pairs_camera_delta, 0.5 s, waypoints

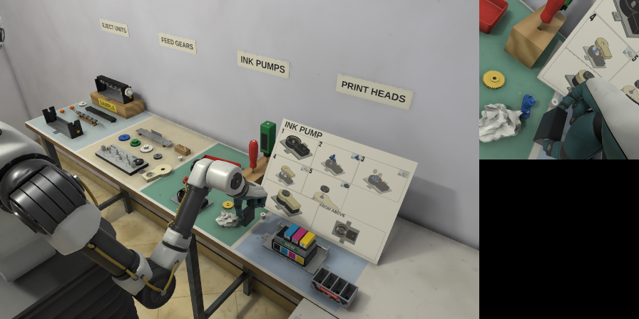R 24 155 1080, 2 83 56, 64 -44 63, 26, tips 15 18 124, 16 74 125, 6 44 67, -9 40 60, -20 39 55. Base. Camera 803, -2 -83 -55

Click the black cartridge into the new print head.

position x=+67 y=-18 z=-71 rotation rx=-0.1 ry=-0.2 rz=-0.2 grip=-15 thumb thumb_x=+5 thumb_y=+44 thumb_z=-17 index index_x=+5 index_y=-43 index_z=-18 middle middle_x=+0 middle_y=+0 middle_z=-3 ring ring_x=-1 ring_y=+1 ring_z=-3 little little_x=+0 little_y=+0 little_z=-2 | base forward=+0 left=+0 turn_left=+0.0
